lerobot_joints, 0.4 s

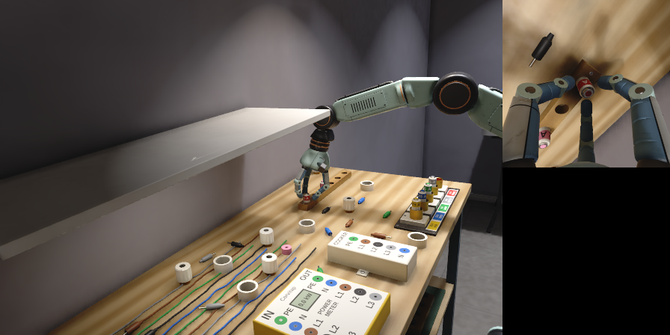R joints -8 42 54 8 60 -5, 673 132 48, 21 18 -96, 96 14 24, 36, tips 0 -26 147, 22 13 147, -23 14 147. Torso joints 164. Base. Camera 114 1143 514, 58 -76 -30, -81 -58 -9
{"j1.pos": -8.0, "j2.pos": 42.0, "j3.pos": 53.9, "j4.pos": 8.1, "j5.pos": 59.5, "j6.pos": -5.1, "grip.pos": 25, "thumb_x.pos": 0.0, "thumb_y.pos": -25.8, "thumb_z.pos": 146.7, "index_x.pos": 22.4, "index_y.pos": 13.2, "index_z.pos": 146.6, "middle_x.pos": -22.6, "middle_y.pos": 13.6, "middle_z.pos": 146.9, "t1.pos": 163.7, "forward.pos": 0.0, "left.pos": 0.0, "turn_left.pos": 0.0}

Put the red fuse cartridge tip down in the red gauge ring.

{"j1.pos": -8.0, "j2.pos": 42.0, "j3.pos": 53.9, "j4.pos": 8.1, "j5.pos": 59.6, "j6.pos": -5.1, "grip.pos": 13, "thumb_x.pos": 0.0, "thumb_y.pos": -16.7, "thumb_z.pos": 146.7, "index_x.pos": 14.6, "index_y.pos": 8.6, "index_z.pos": 146.7, "middle_x.pos": -13.9, "middle_y.pos": 8.5, "middle_z.pos": 147.0, "t1.pos": 163.7, "forward.pos": 0.1, "left.pos": -0.1, "turn_left.pos": 0.0}
